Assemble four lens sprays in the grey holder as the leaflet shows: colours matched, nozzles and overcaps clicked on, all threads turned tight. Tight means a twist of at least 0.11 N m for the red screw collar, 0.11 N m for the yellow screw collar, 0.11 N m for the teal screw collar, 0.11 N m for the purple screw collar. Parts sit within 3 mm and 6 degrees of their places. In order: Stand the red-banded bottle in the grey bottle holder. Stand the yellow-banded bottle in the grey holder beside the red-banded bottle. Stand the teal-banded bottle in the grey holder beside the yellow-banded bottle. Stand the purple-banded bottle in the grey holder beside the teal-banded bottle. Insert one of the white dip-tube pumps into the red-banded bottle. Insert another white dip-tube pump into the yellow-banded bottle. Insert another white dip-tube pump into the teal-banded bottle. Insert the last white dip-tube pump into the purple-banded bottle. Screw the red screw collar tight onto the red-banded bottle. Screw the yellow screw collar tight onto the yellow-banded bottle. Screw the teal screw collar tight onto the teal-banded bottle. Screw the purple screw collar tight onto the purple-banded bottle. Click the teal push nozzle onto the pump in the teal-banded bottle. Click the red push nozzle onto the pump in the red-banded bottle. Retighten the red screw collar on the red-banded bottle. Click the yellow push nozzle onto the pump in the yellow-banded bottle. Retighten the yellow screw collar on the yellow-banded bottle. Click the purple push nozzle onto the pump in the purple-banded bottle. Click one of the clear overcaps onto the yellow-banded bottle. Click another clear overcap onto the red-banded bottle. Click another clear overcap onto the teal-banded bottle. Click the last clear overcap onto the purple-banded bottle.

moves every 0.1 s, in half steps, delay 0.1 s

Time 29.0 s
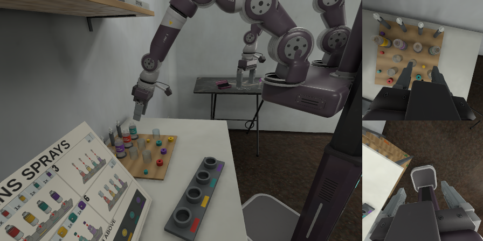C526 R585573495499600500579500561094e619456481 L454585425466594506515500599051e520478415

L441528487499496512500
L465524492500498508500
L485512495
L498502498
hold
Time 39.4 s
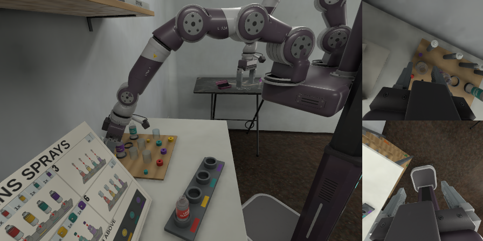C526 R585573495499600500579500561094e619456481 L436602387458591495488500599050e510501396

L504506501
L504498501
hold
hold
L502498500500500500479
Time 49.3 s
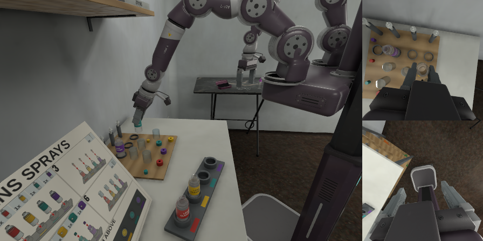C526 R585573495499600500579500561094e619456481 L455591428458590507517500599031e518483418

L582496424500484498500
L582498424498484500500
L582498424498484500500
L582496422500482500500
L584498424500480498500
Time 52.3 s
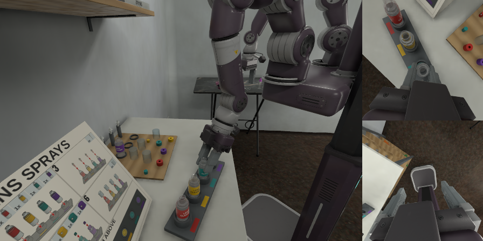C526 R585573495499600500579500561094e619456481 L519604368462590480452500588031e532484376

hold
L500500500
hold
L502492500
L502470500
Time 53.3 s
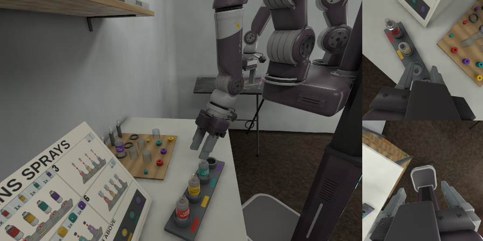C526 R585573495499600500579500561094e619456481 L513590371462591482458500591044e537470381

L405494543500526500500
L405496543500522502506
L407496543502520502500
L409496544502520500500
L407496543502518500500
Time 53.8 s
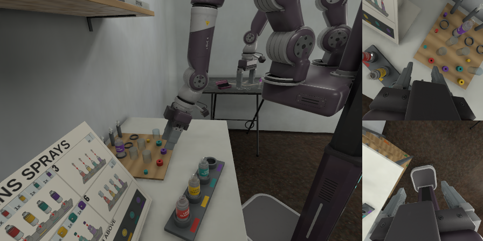C526 R585573495499600500579500561094e620456481 L487589383459591490478500597050e530470392

L405496543502516502500
L407496541500514502500
L407496541500514502500
L407496543500512502500
L409496544502510502500
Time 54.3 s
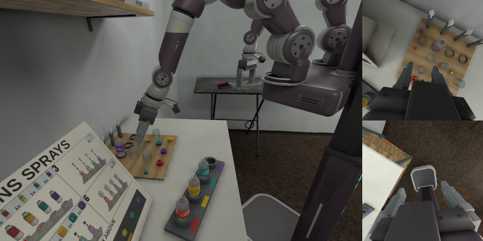C526 R585573495499600500579500561094e620456481 L460589394458591496492500600050e522476399

L413498543500510502500
L420502538500510500500
L441512528
L466518517502504502500
L486512507
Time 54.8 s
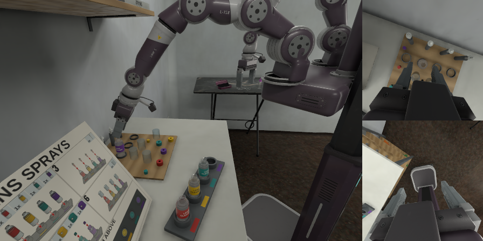C526 R585573495499600500579500561094e620456481 L440591404459591499499500600050e514488404

hold
L502498498
hold
hold
hold
L502506498
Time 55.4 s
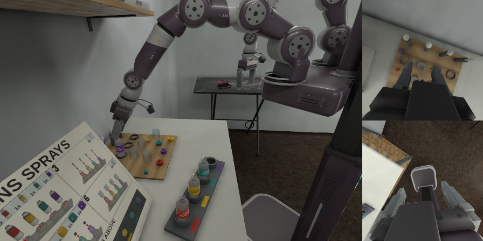C526 R585573495499600500579500561094e620456481 L439592404458591500500500600050e513491405

L500516498
L500532500
L502544500
L504544501
L504536499
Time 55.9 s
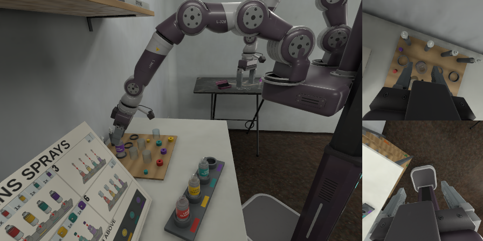C526 R585573495499600500579500561094e620456481 L438600404458591500500500600050e511497405

L504522499
L502508498
hold
hold
L504498501500500500479
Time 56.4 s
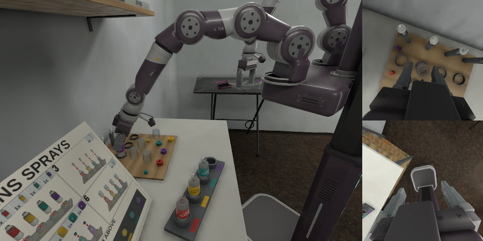C526 R585573495499600500579500561094e620456481 L438606404458591500500500600050e510502405

hold
hold
hold
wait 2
L502468500
L506440499
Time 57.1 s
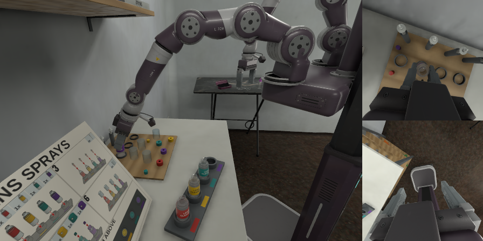C526 R585573495499600500579500561094e620456481 L438606404458591500500500600031e510502405

L528430494500498500500
L555436489500496500500
L581458485500496500500
L600484481500496500500
L607498478500494500500
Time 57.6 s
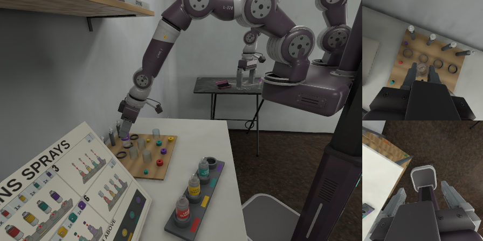C526 R585573495499600500579500561094e620456481 L449591402457591499497500600031e517484404

L609502478500494498500
L609502477500494498500
L611500477498492500500
L611500479498492500500
L609502478500492498500
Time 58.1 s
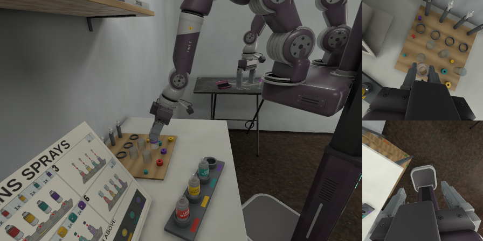C526 R585573495499600500579500561094e619456481 L478591396457590497492500600031e526473400

L609502478500490498500
L611502479500488500500
L611502479498486500500
L609502478498484498500
Re502500500 L601508479500484498500e506514471
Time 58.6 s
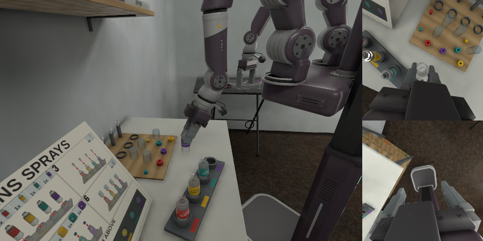C526 R585573495499600500579500561094e619456481 L508592390458590492482500598031e534470395

L588516482500484500500
L560526488498490500500
L532528495498496500500
L515518499
L504504501500498500500
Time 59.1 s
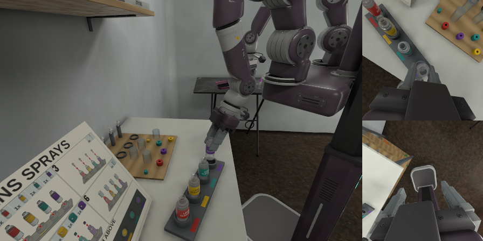C526 R585573495499600500579500561094e620456481 L527597386459591488471500596031e533478388

hold
hold
L502500500
L502504498
L502516498
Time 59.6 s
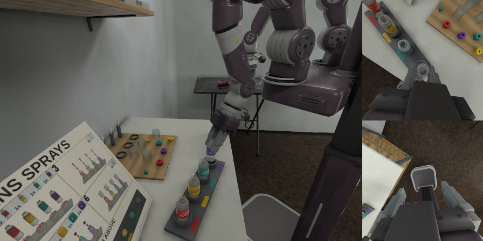C526 R585573495499600500579500561094e620456481 L527598387459591487470500595031e533479388

L502526500
L502528502
L504522501
L504512501
hold
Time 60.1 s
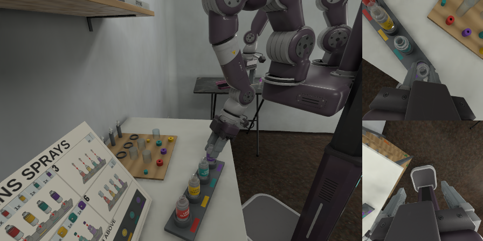C526 R585573495499600500579500561094e620456481 L527604386459591487470500595032e530486387

L504502501500500498497
hold
hold
hold
hold
L504502501500500500513
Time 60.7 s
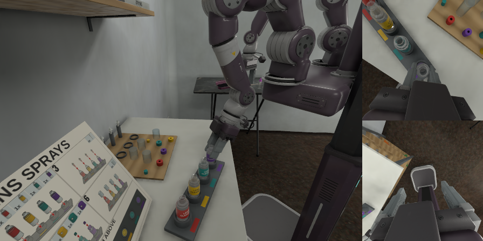C526 R585573495499600500579500561094e620456481 L527604386459590487470500595031e530486387

hold
hold
hold
L502482500
L502458500
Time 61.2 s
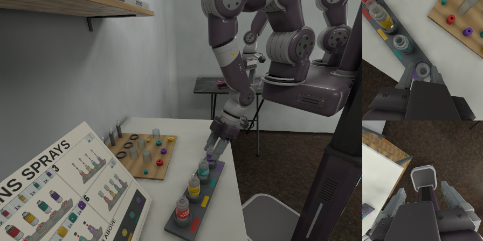C526 R585573495499600500579500561094e620456481 L527605386459591487470500595044e530487387

L494436501
L475424501500504500500
L449434501500508500500
L420458503500510502500
L401480503499510504500
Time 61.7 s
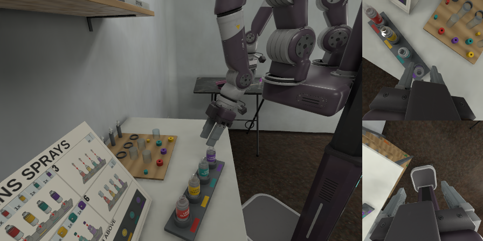C526 R585573495499600500579500561094e620456481 L521589387459590488473500596044e537468391

L395492502499510504500
L397496502501510506500
L399496503501508506500
L400496501499506506478
L400494501498506508500
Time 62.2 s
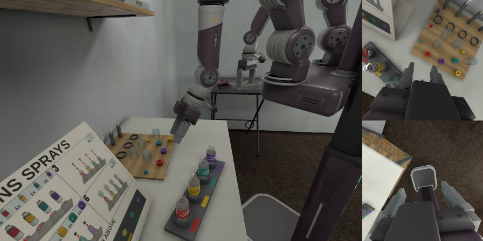C526 R585573495499600500579500561094e620456481 L492587387455589492481500598044e533468395

L399494503498506508500
L399496503500504508500
L400496501500504508500
L400496501498504508500
L400496501499504506500
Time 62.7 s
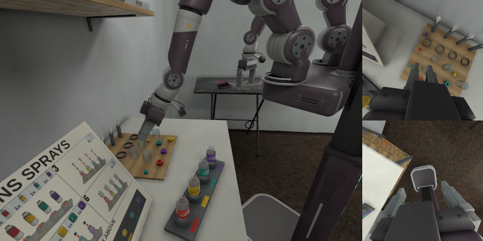C526 R585573495499600500579500561094e620456481 L464587388450586493486500599022e524475397

L400494501501504506500
L400494501500502508500
L400496501498502508500
L403498502499504506500
L410502501
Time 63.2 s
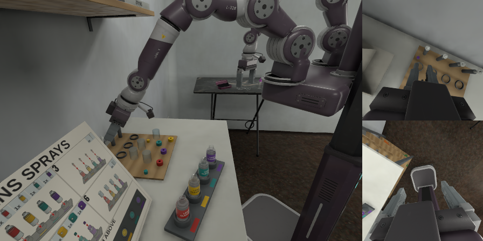C526 R585573495499600500579500561094e620456481 L435587389445584494489500599022e515488398

L424508500501502504500
L449516499
L473514500499502504500
L492506500
hold
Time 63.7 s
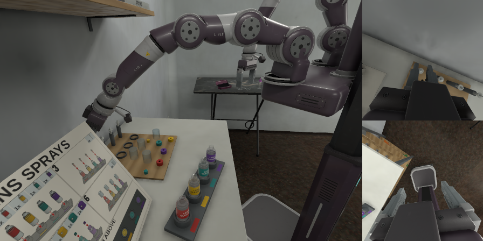C526 R585573495499600500579500561094e620456481 L417590389444583495491500600022e508505398

hold
hold
L503506497
L503514497
L502522498
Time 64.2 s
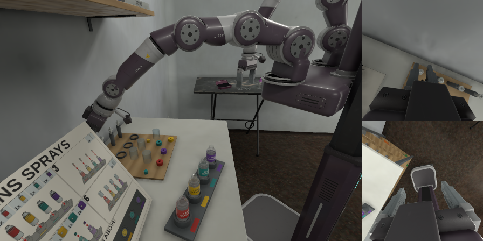C526 R585573495499600500579500561094e620456481 L417591389443582495491500600022e508506398

L502524498
L502514498500498502500
hold
hold
hold
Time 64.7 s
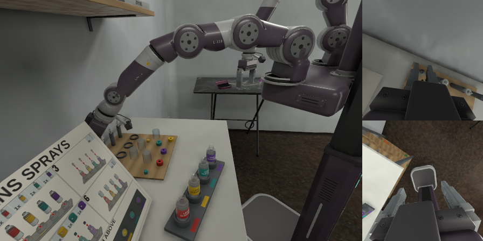C526 R585573495499600500579500561094e620456481 L416596389443582494490500600022e508510398

L504496501500500500485
hold
L502498500
hold
hold
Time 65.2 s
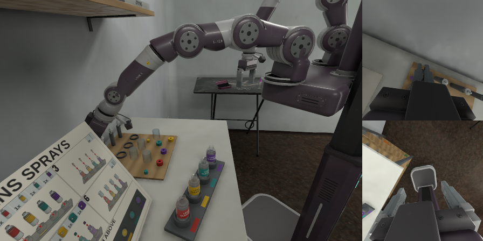C526 R585573495499600500579500561094e620456481 L417596389443582494490500600007e508510398

L504498501500500500497
L504498501500500500506
hold
hold
L502498498
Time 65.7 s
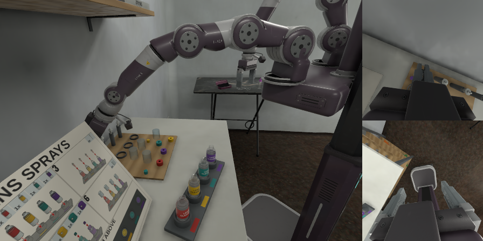C526 R585573495499600500579500561094e620456481 L417596389443582494490500600007e508510398

hold
hold
L502472500
L502442500
L504416499
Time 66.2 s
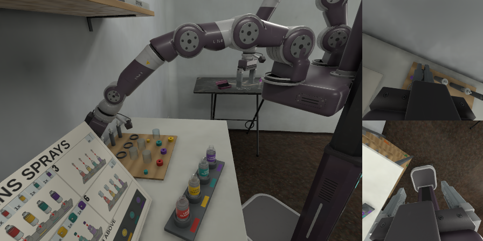C526 R585573495499600500579500561094e620456481 L416594389443582494490500600007e508509398

L511408496
L535422481500496500500
L561446462500492500500
L578470451500490498500
L589488448500488498500
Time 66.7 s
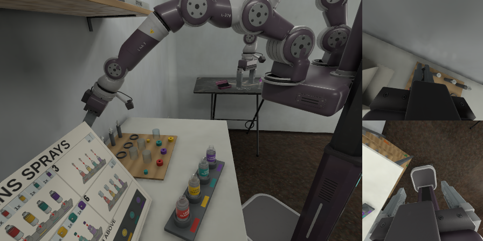C526 R585573495499600500579500561094e620456481 L423574385442581493488500599007e514488396

L593498448500488498500
L595498449500488498500
L595498449500486498500
L595498447500484498500
L596498445500484500500
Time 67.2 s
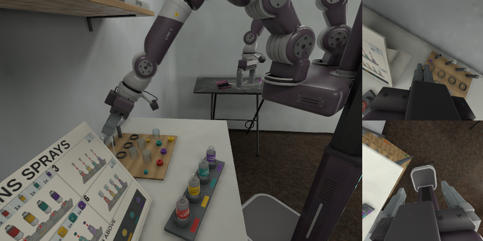C526 R585573495499600500579500561094e620456481 L447572372444582486476500597007e525473390

L596498445500484500500
L596500443500482498500
L593498440500480498500
L591498438498478500500
L590500435498478498500
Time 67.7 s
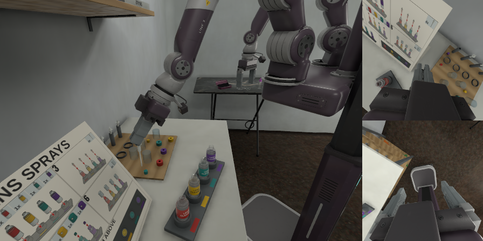C526 R585573495499600500579500561094e620456481 L472572357447582478461499592007e536465384

Re502500500 L586498433500476498500e528486465
L581498429500474500500
L572498430498474500500
L563498434498478498500
L546498449500482500500
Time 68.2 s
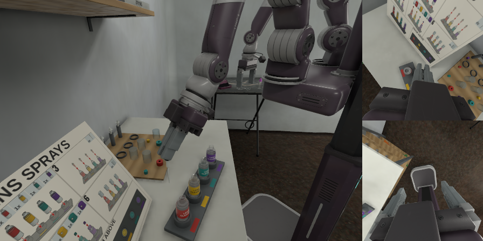C526 R585573495499600500579500561094e620456481 L493572339453582467442499582007e545462375

L530498464500488500500
L516498481498494500500
hold
L502498500500498500500
hold
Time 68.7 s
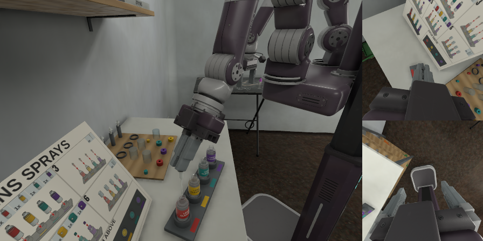C526 R585573495499600500579500561094e620456481 L500572330456582463435500576007e548461372

hold
L502502498
L502512498
L502542500
L504572501
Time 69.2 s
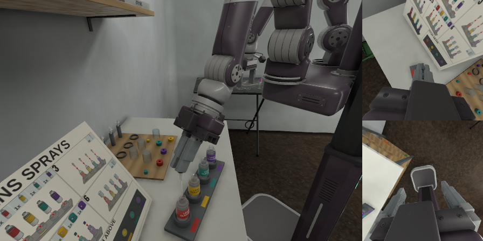C526 R585573495499600500579500561094e620456481 L500573330456582463435500576007e547462371

L502576500
L502566502
L503550503
L505536503
L504518501
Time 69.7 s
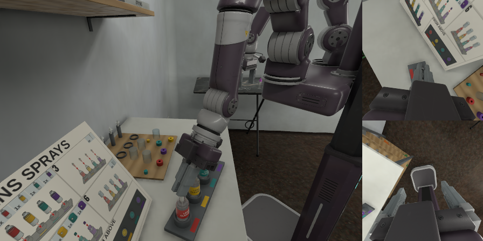C526 R585573495499600500579500561094e620456481 L500591330457582463435500576007e540477364

L502504500
hold
hold
L502500502500500498511
hold
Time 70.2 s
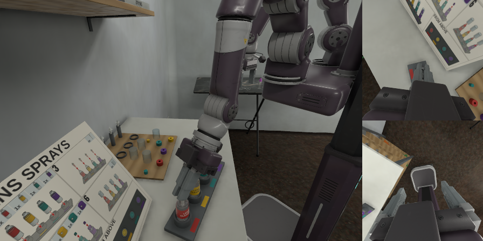C526 R585573495499600500579500561094e620456481 L500593330456582463435500576007e539479364

L502500500500500500500
hold
L502484502
L499458504
L481448521500506500500
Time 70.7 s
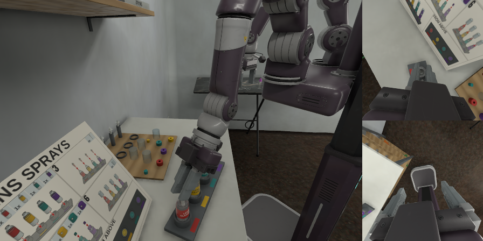C526 R585573495499600500579500561094e620456481 L500591331457582463435500576018e539478364

L451458547500516500500
L429476564500524500500
L421492573500526500500
L420500577502526500500
L420502577502526502500
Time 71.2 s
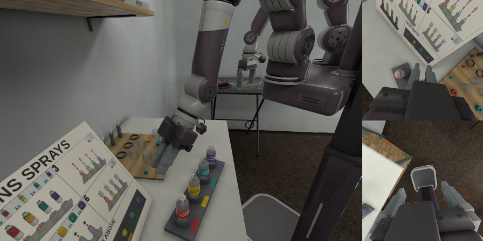C526 R585573495499600500579500561094e620456481 L484584345451582471449501586018e536472374

L420500575500526502500
L420500577500526500500
L420500577502524500504
L420500577502522502500
L422500575500522502500
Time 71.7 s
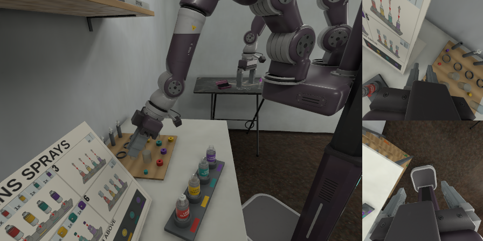C526 R585573495499600500579500561094e620456481 L462585366446582483470500595022e526476385

L422500577500520500500
L422500577502518500500
L420500577502518502500
L420498577500518502500
L422498577500518502500
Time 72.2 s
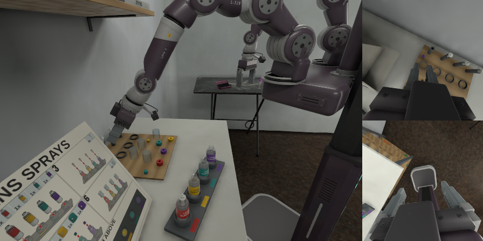C526 R585573495499600500579500561094e620456481 L440586386444582493487500599022e518484395

L424500578500516502500
L429504575500514502500
L442510561502510502500
L460518543502508502500
L479516522
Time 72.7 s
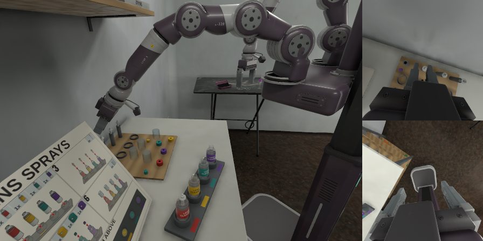C526 R585573495499600500579500561094e620456481 L421588405443582500499500600022e510497405

L494508509
L502500502500502500500
hold
hold
hold
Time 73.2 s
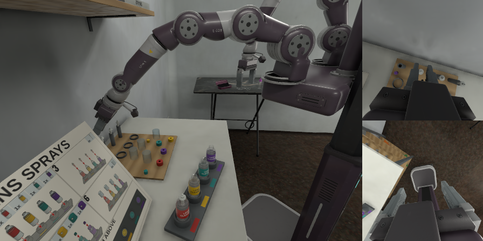C526 R585573495499600500579500561094e620456481 L419590407443582501501500600022e509502406

L502504498
L503512497
L502520498
L502524500
L502514500
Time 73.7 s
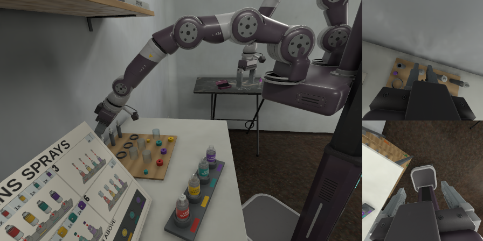C526 R585573495499600500579500561094e620456481 L419594406443582501501500600022e509505406

hold
L502496498
L504496499500500502485
hold
L502498500
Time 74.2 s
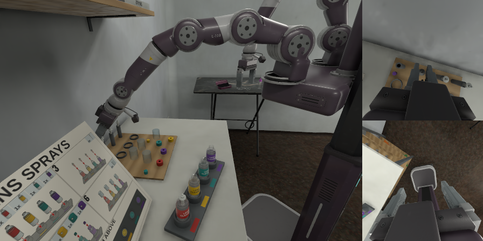C526 R585573495499600500579500561094e620456481 L419596406442582501501500600007e508507406

hold
hold
L504498499500498500497
hold
hold
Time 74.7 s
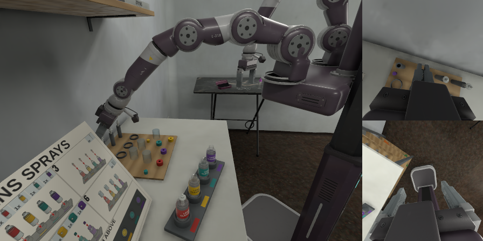C526 R585573495499600500579500561094e620456481 L419596406442582500501500600007e508507406

hold
L502472500
L502442500
L504414499
L511404496
